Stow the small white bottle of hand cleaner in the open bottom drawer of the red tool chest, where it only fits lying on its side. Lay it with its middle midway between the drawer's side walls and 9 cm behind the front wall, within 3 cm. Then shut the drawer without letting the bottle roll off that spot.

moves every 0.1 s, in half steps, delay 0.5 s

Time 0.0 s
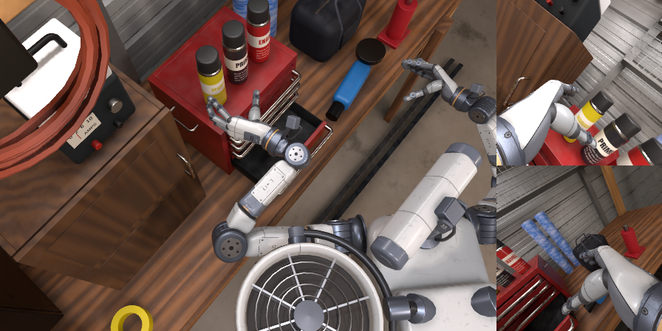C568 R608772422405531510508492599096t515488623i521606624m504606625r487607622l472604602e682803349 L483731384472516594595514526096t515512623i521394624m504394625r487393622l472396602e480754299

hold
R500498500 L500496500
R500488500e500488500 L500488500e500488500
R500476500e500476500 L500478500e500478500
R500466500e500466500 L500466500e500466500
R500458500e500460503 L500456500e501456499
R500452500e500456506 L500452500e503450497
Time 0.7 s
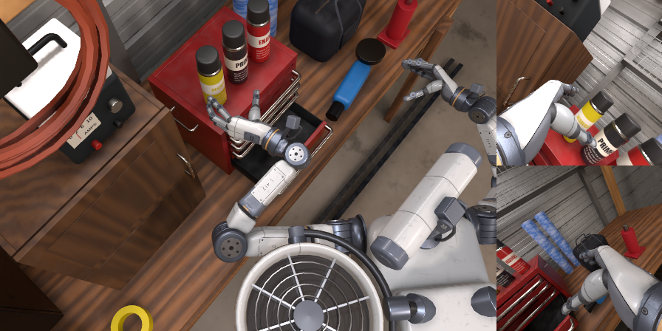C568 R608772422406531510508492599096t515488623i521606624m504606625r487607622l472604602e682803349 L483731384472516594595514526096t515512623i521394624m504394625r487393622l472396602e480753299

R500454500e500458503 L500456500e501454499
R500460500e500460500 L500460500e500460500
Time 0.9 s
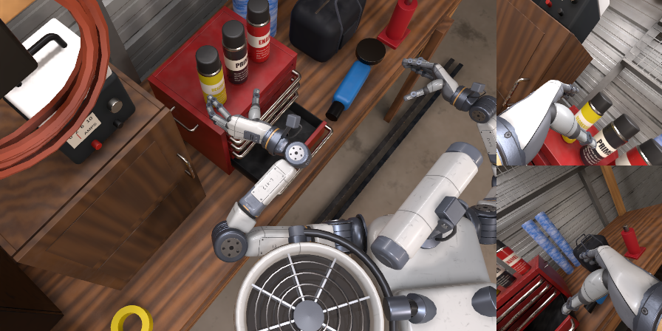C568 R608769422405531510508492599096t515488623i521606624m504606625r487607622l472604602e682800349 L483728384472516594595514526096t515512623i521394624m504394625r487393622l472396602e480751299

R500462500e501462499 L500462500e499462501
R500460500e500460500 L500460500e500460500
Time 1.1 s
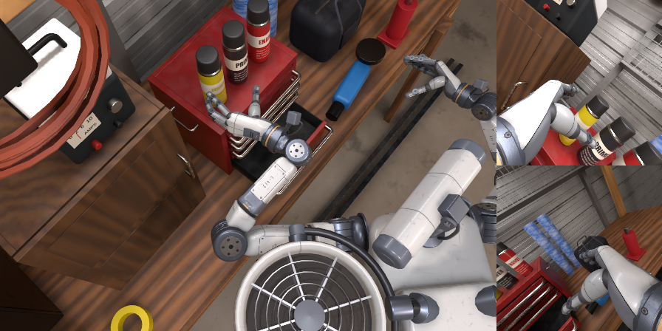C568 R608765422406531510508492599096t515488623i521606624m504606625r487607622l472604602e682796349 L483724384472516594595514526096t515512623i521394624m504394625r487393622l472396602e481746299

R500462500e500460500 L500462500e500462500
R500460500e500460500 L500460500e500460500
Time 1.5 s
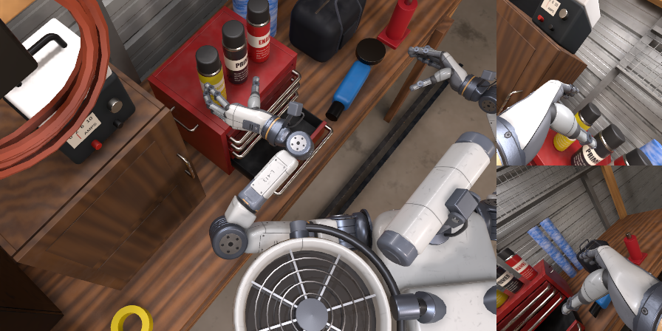C568 R608755422406531510508492599096t515488623i521606624m504606625r487607622l472604602e682787350 L483714384472516594595514526096t515512623i521394624m504394625r487393622l472396602e481736299

R500460500e500460500 L500460500e500460500
R500462500e500462500 L500462500e500462500
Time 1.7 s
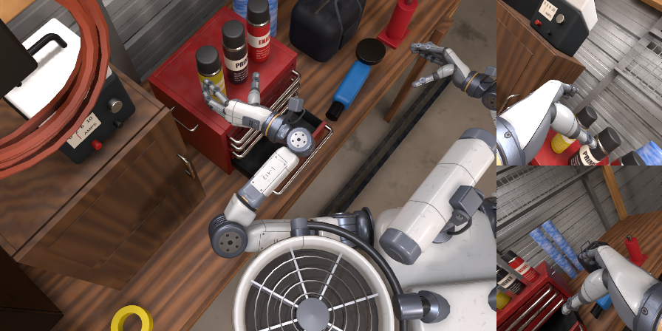C568 R608751422406531510508492599096t515488623i521606624m504606625r487607622l472604602e682782350 L483710384472516594595514526096t515512623i521394624m504394625r487393622l472396602e481732299

R500464500e500462500 L500462500e499462501
R500460500e500460500 L500460500e500460500
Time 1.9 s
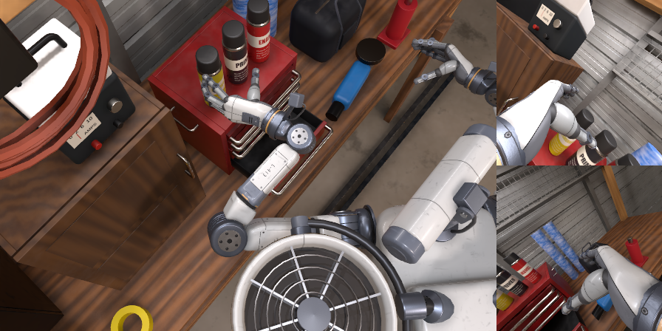C568 R608746422406531510508492599096t515488623i521606624m504606625r487607622l472604602e682778349 L483705384472516594595514526096t515512623i521394624m504394625r487393622l472396602e481728299

R500460500e500460500 L500460500e500460500
R500460500e500460500 L500462500e500462500
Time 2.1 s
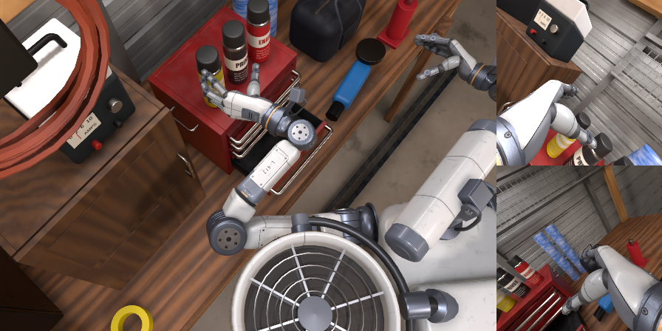C568 R608742422406531510508492599096t515488623i521606624m504606625r487607622l472604602e682773350 L483701384472516594595514526096t515512623i521394624m504394625r487393622l472396602e481723299

R500462500e500462497 L500462500e499462501
R500468500e500464494 L500468500e497468503
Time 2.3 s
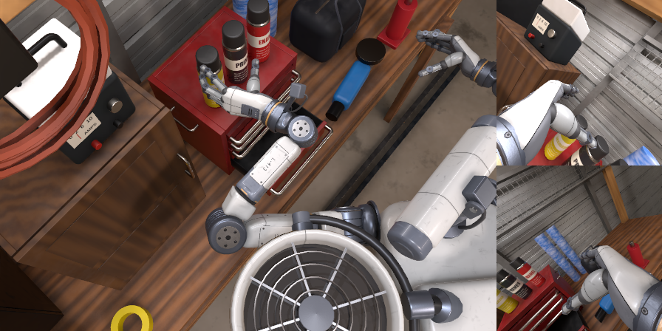C568 R608738422406531510508492599096t515488623i521606624m504606625r487607622l472604602e682769350 L483696384472516594595514526096t515512623i521394624m504394625r487393622l472396602e481719299

R500478500e500472494 L500478500e497480503
hold
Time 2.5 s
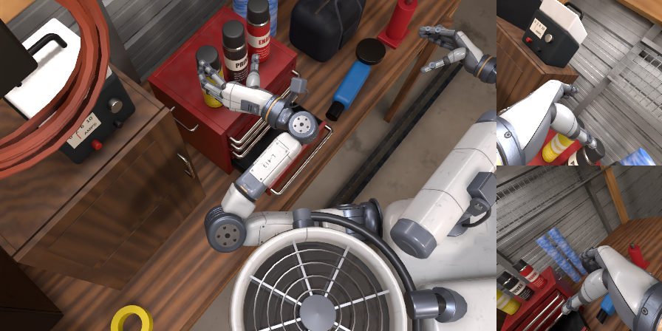C568 R608733422406531510508492599096t515488623i521606624m504606625r487607622l472604602e682765350 L483692384472516594595514526096t515512623i521394624m504394625r487393622l472396602e481714299

hold
hold
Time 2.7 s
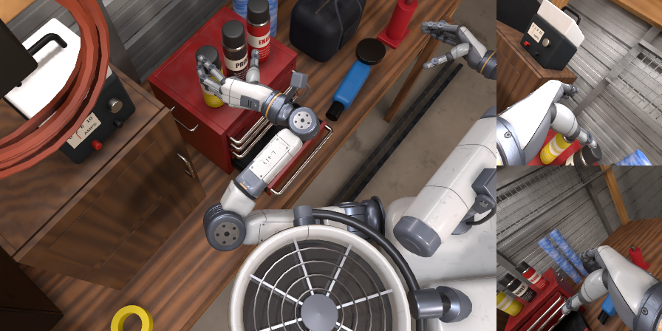C568 R608729422406531510508492599096t515488623i521606624m504606625r487607622l472604602e682760349 L483688384472516594595514526096t515512623i521394624m504394625r487393622l472396602e481710299

hold
hold
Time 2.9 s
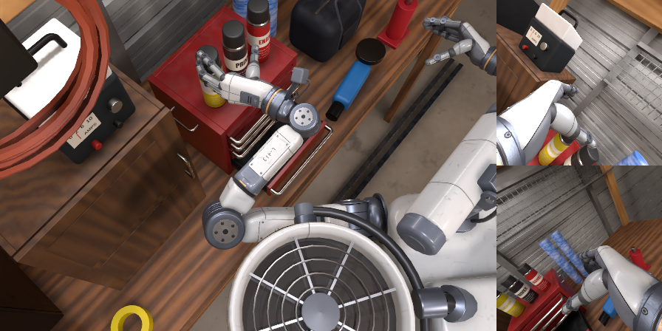C568 R608726422405531510508492599096t515488623i521606624m504606625r487607622l472604602e682757349 L483685384472516594595514526096t515512623i521394624m504394625r487393622l472396602e480708299

L497508503499498501500t500497501i500503501m500504500r500504500l500502501
L491522505496496504500t500496501i500505501m500505500r500505500l500503502
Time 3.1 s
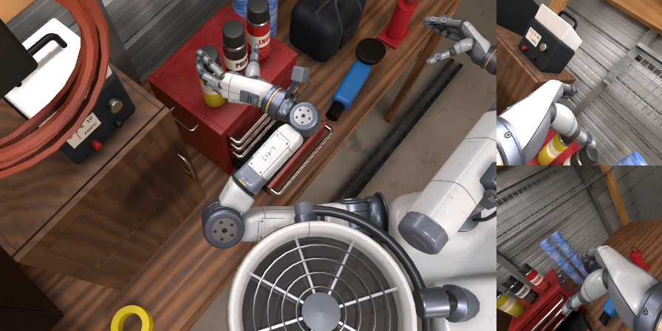C568 R608726422406531510508492599096t515488623i521606624m504606625r487607622l472604602e682757349 L483685384472516594595514526096t515512623i521394624m504394625r487393622l472396602e480708299

L484544509492492509500t500495501m500505500r500505500
L478564512488488513500t500496501i500503500m500501500r500504500l500502501
L474582510484486515500t500490502i500505501m500503500l500503502
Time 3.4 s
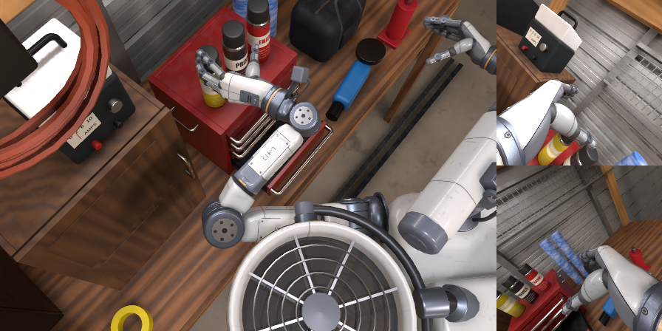C568 R608726422406531510508492599096t515488623i521606624m504606625r487607622l472604602e682757349 L483685384472516594595514526096t515512623i521394624m504394625r487393622l472396602e480708299

L474592507484486515500t500498500i500502500
L479596500485486513500t500491501i500505501m500503500
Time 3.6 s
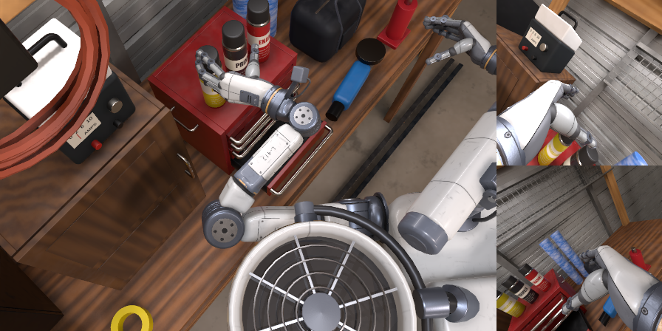C568 R608726422406531510508492599096t515488623i521606624m504606625r487607622l472604602e682757349 L482686385470517594595515527096t515511624i521396625m504396625r488396622l472397603e480709300

L483600493484486512500t500504499i500499500m500501500e503568497
L488600484485488511500t500504499e509562486
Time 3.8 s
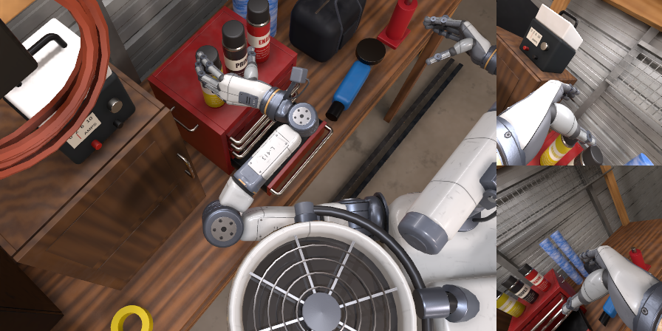C568 R608726422406531510508492599096t515488623i521606624m504606625r487607622l472604602e682757349 L480692386466519592593520530093t515507624i521400625m504399625r488399622l472398604e480713301

L493598477488488508500e517578483
L499596472488488505500i500499499e525592477
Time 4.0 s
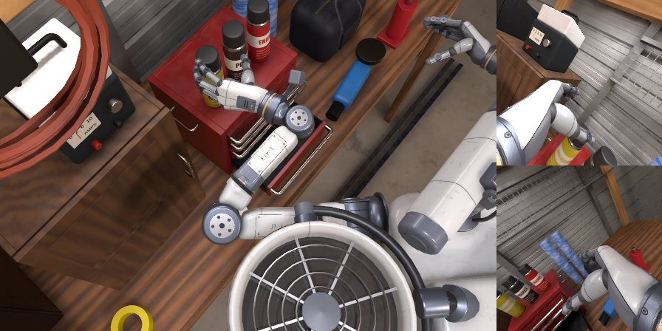C568 R608726422406531510508492599096t515488623i521606624m504606625r487607622l472604602e682757349 L477702387460523589590528533086t515502625i521402626m504400625r488401622l472400605e479720302

L503594468490488504500e535594474
L508592461490490501500e545592460
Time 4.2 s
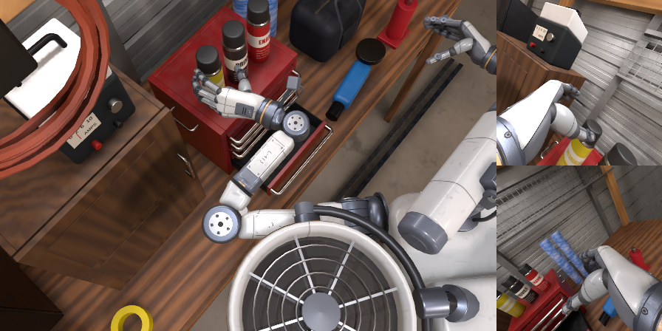C568 R608726422406531510508492599096t515488623i521606624m504606625r487607622l472604602e682757349 L475713386455526585587534536082t515500626i521404626m504402625r488401622l472402606e480728302

L511590455492490500500e555588451
L515586451493488498500e567582446
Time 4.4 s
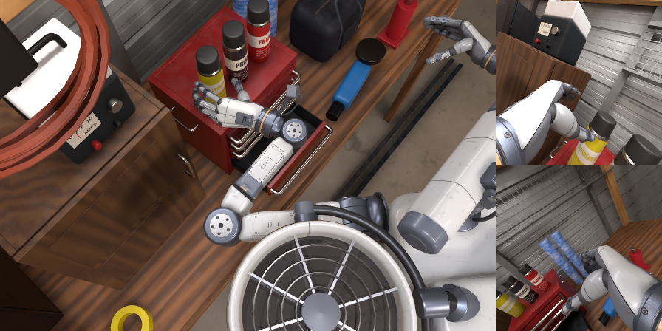C568 R608726422406531510508492599096t515488623i521606624m504606625r487607622l472604602e682757349 L473724384450529582584540538087t515504625i521402626m504402625r488401622l472403606e481736300

L518584449495488497500e578574443
L522582443496488493500e587564438
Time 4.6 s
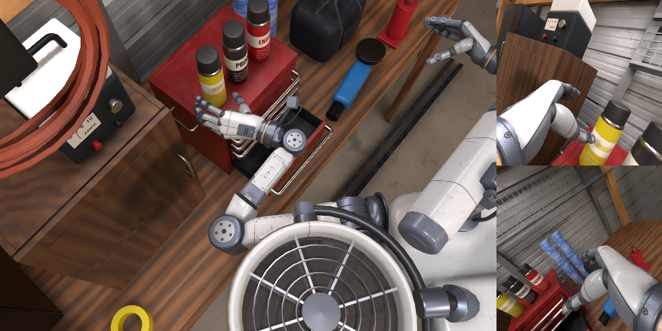C568 R608726422406531510508492599096t515488623i521606624m504606625r487607622l472604602e682757349 L473735381446531578581543540088t515505624i521402626m504402625r488401622l472403606e485747297

L523580439498486491500e583546439
L528574438498486491500e580532445
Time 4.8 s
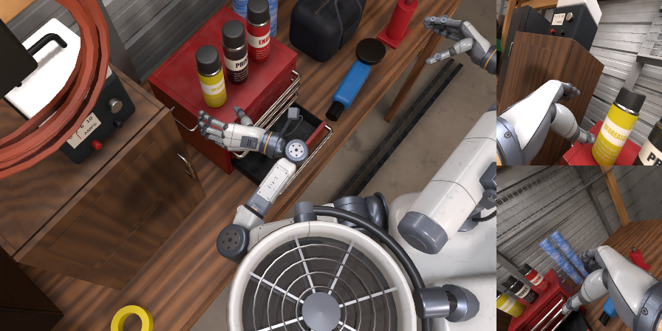C568 R608726422406531510508492599096t515488623i521606624m504606625r487607622l472604602e682757349 L474745376443534575580544541088t515505624i521402625m504402625r488401622l472403606e491757292

L529574439498484489500e575522449
L530576438501482486500e571512453
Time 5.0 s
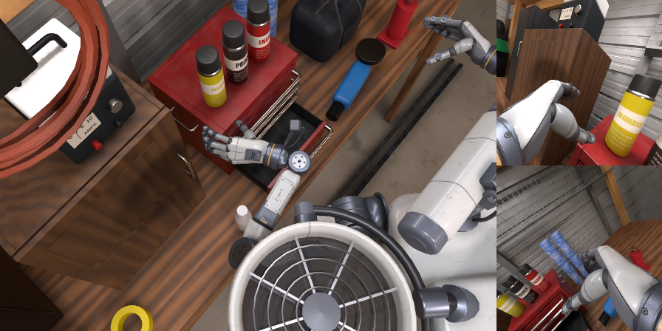C568 R608726422406531510508492599096t515488623i521606624m504606625r487607622l472604602e682757349 L476755370440536571578545544088t515505624i521402625m504402625r488401622l472403606e499765286

L530574438501482486500e578508455
L530576438501482483500e574504460
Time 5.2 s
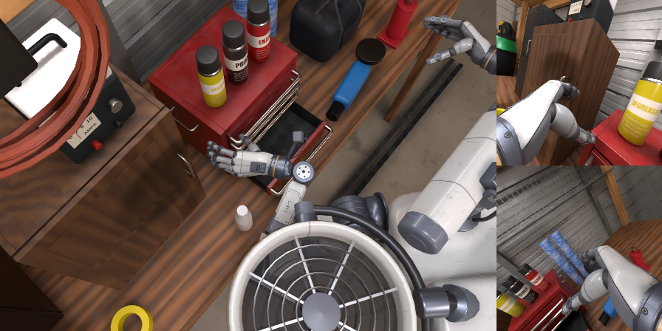C568 R608726422406531510508492599096t515488623i521606624m504606625r487607622l472604602e682757349 L478764364437539568577543547088t515505624i521402625m504402625r488401622l472403606e509770279

L530576444501484480500
L528582448503484476500
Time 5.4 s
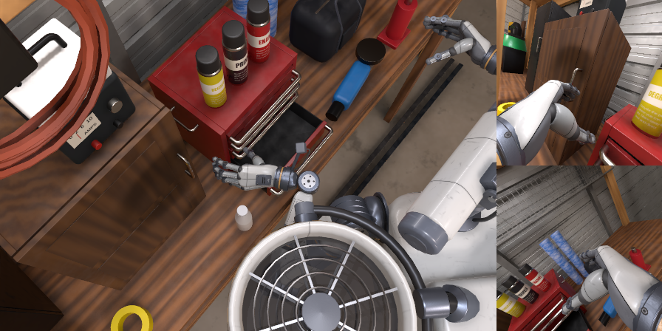C568 R608726422406531510508492599096t515488623i521606624m504606625r487607622l472604602e682757349 L481773357435542564576541550088t515505624i521402625m504402625r488401622l472403606e517773273

L525584450504484475500e531492480
L524586455506486473500e515492484
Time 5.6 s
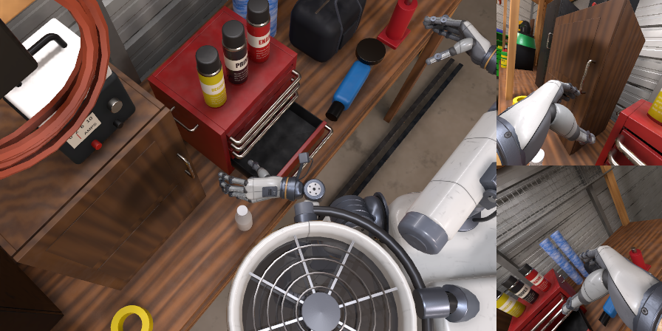C568 R608726422406531510508492599096t515488623i521606624m504606625r487607622l472604602e682757349 L485781350433545559574537556088t515505624i521402625m504402625r488401622l472403606e526774268

L521590457507486472500e515492487
L518582466506488473500e515494489
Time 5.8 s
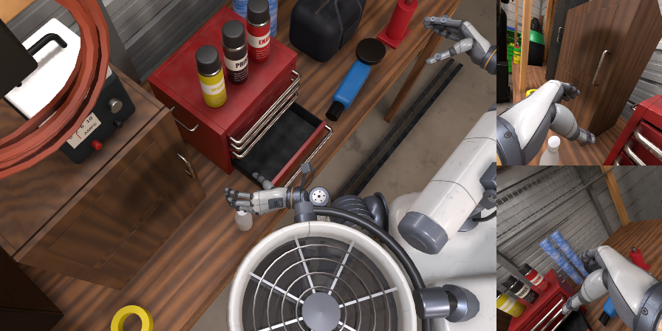C568 R608726422406531510508492599096t515488623i521606624m504606625r487607622l472604602e682757349 L488790343433549555573532561088t515505624i521402625m504402625r488401622l472403606e532773264

L513568472506492476500
L510550481505494482500
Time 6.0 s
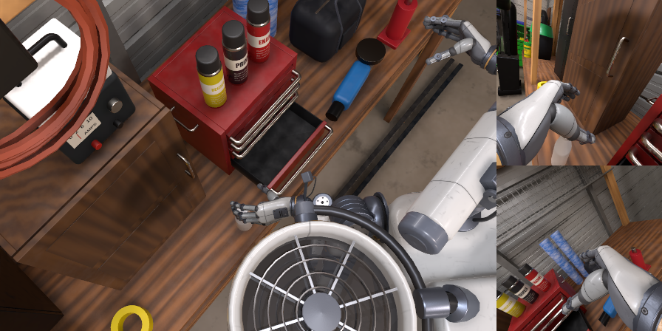C568 R608726422406531510508492599096t515488623i521606624m504606625r487607622l472604602e682757349 L491799337434554552572524565088t515505624i521402625m504402625r488401622l472403606e536772262

L506530489503496489500
L503514495
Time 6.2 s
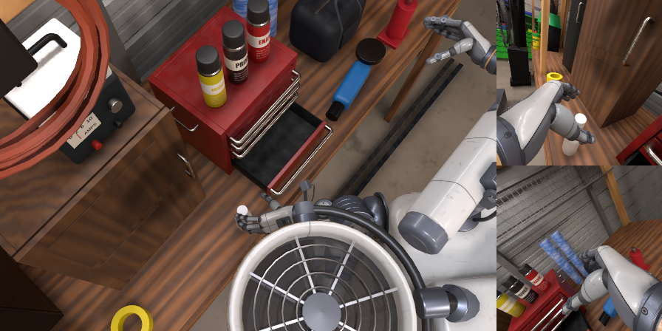C568 R608726422406531510508492599096t515488623i521606624m504606625r487607622l472604602e682757349 L494809332437560550570515570088t515505624i521402625m504402625r488401622l472403606e537771260

hold
L500500500500500500500
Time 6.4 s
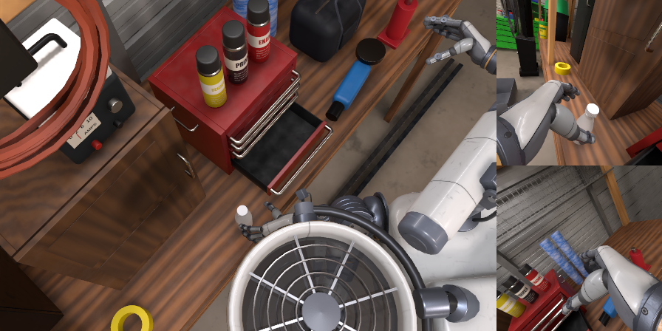C568 R608726422406531510508492599096t515488623i521606624m504606625r487607622l472604602e682757349 L496818328441564549568507573088t515505624i521402625m504402625r488401622l472403606e539771259

hold
L499500501t500495500i500506500m500505500r500505500l500505502
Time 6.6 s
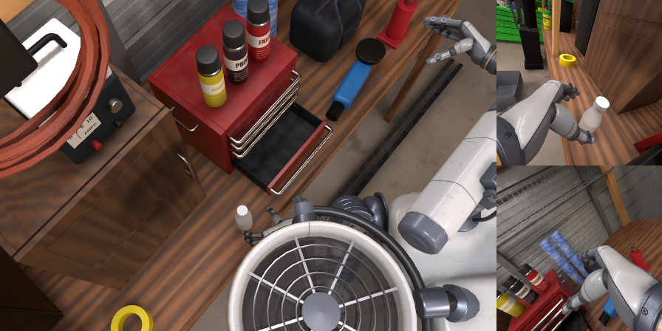C568 R608726422406531510508492599096t515488623i521606624m504606625r487607622l472604602e682757349 L497823327444566550567501574088t515505624i521402625m504402625r488401622l472403606e540771259

L494506505
L487516512t500495500i500506500m500505500r500505500l500505502
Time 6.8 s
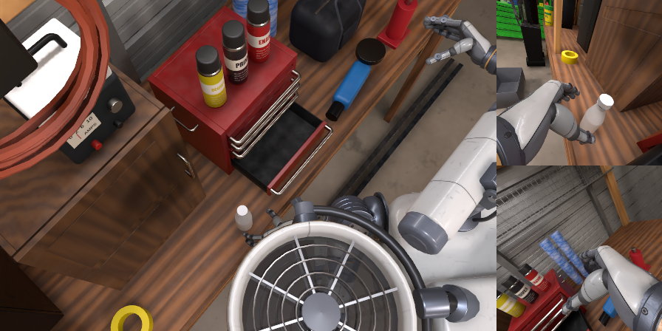C568 R608726422406531510508492599096t515488623i521606624m504606625r487607622l472604602e682757349 L497824326445567550567500574088t515505624i521402625m504402625r488401622l472403606e540770259

L476530519t500495500i500506500m500505500r500505500l500506501
L470540524t500495500i500506500m500505500r500505500l500504500
L469544525t500495500i500506500m500505500r500505500l500502500e480522534
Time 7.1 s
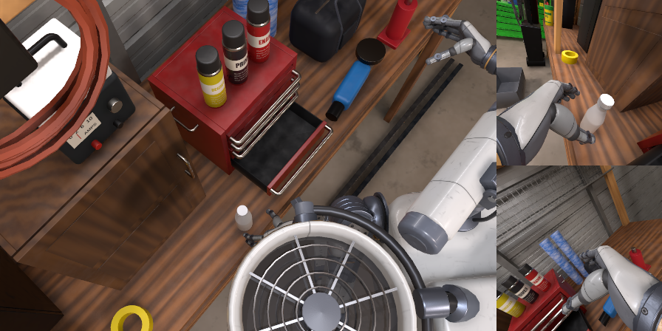C568 R608726422406531510508492599096t515488623i521606624m504606625r487607622l472604602e682757349 L497824326445567550567500574085t515504624i521404625m504403625r488402622l472404607e540771259

L470538524t500495500i500506500m500505500r500505500l499498499
L473534521t500495500i500506500m500505500r500505500l499497498
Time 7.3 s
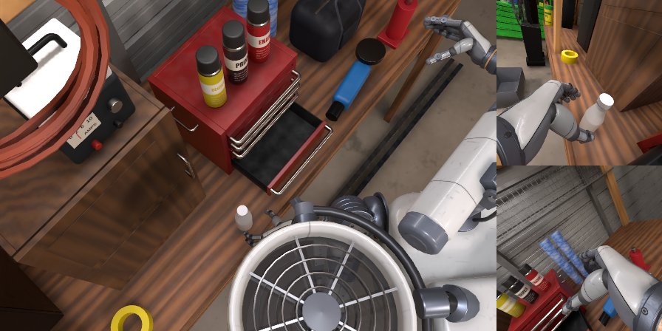C568 R608726422406531510508492599096t515488623i521606624m504606625r487607622l472604602e682757349 L496826327445567550567500574078t515500624i521408625m504407625r488406622l473410609e539772260

L478528517t500496500i500505500m500505500r500505500l499497498
L487520512t500496500i500505500m500505500r500505500l499492498
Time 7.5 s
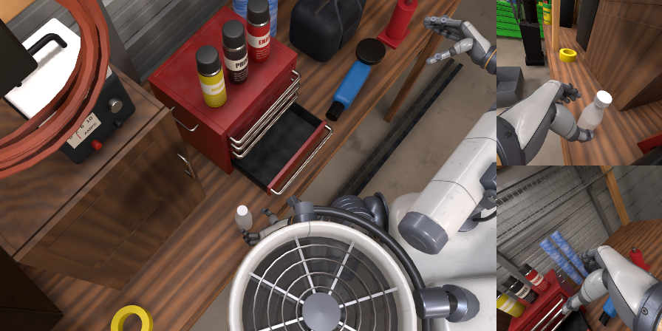C568 R608726422406531510508492599096t515488623i521606624m504606625r487607622l472604602e682757349 L492830330445567550567500574071t515497624i521412625m504410625r488409622l473416611e538774264

L492512509t500495500i500500501m500505500r500505500
L497506505i500499500m500505500r500505500
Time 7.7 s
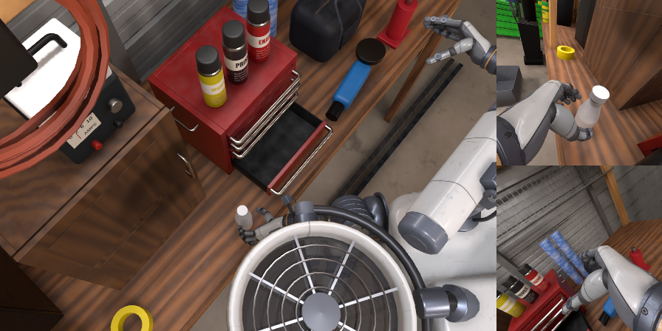C568 R608726422406531510508492599096t515488623i521606624m504606625r487607622l472604602e682757349 L489834333444567550567500574064t515494624i521416625m504413625r488412622l473417611e536776267

Lt500496500m500502500r500505500
Lt500494500i500504500r500505500
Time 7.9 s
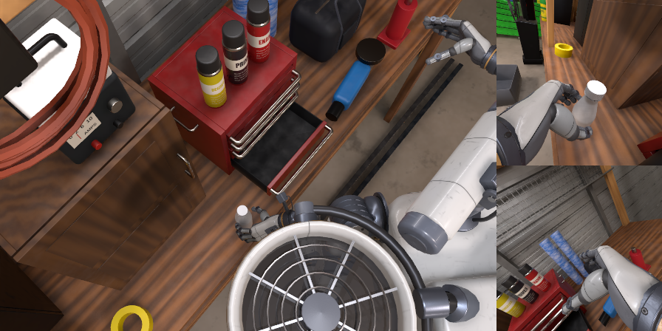C568 R608726422406531510508492599096t515488623i521606624m504606625r487607622l472604602e682757349 L486838334444567550567500574059t515491624i521419625m504416625r488416622l473417611e535778270

Lt500483498i500510499m500504499l500501500
Lt501473495i500514498m500507498
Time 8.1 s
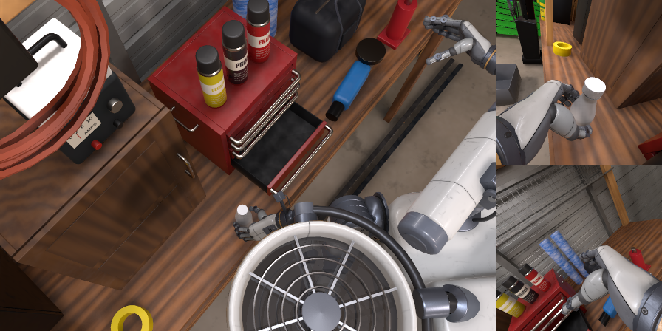C568 R608726422406531510508492599096t515488623i521606624m504606625r487607622l472604602e682757349 L485839336444567550567500574054t515488624i521420625m504419625r488419622l472412609e535779272

Lt502472494i499514498m500508498l500502500
Lt502471493i499516497m500511498r500503500l500502501
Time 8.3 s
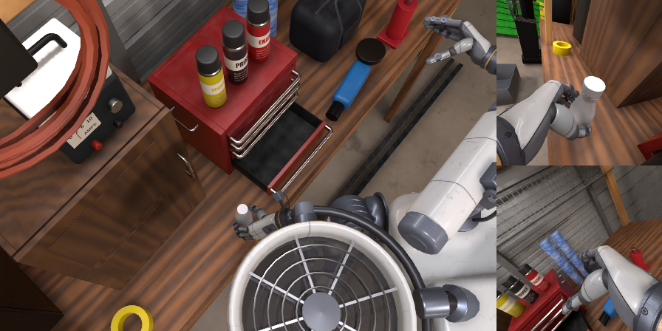C568 R608726422406531510508492599096t515488623i521606624m504606625r487607622l472604602e682757349 L485839336444567550567500574053t515488624i521419625m504420625r488422622l472410609e535779272

Li499517497r500504499l500503501
Lr500504499l500502500
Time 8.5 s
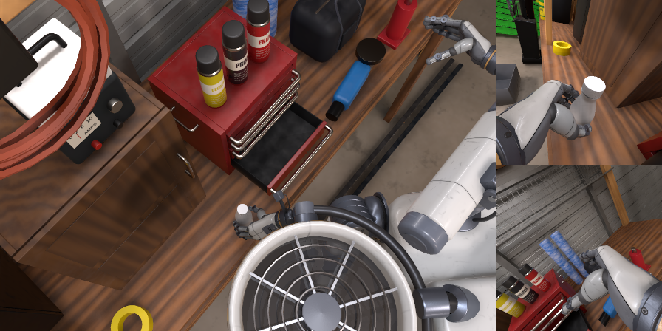C568 R608726422406531510508492599096t515488623i521606624m504606625r487607622l472604602e682757349 L485839336445567550567500574051t515486625i521421625m504420625r488425622l472410609e535779272

Ll500499500
Lt501472493l500499500
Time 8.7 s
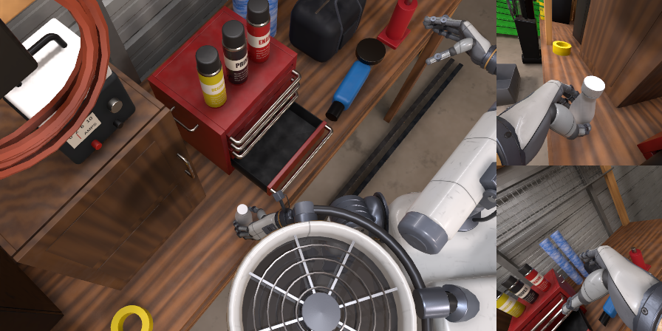C568 R608726422406531510508492599096t515488623i521606624m504606625r487607622l472604602e682757349 L485839336445567550567500574049t516484624i521421625m504420625r488425622l472411609e535779272

hold
Lt500472493l501500500
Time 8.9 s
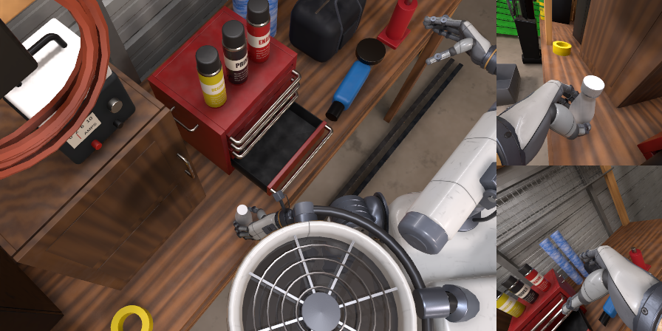C568 R608726422406531510508492599096t515488623i521606624m504606625r487607622l472604602e682757349 L485839336445567550567500574048t516484624i521421625m504421625r488426622l472413610e535779272

L500496500
L500492500
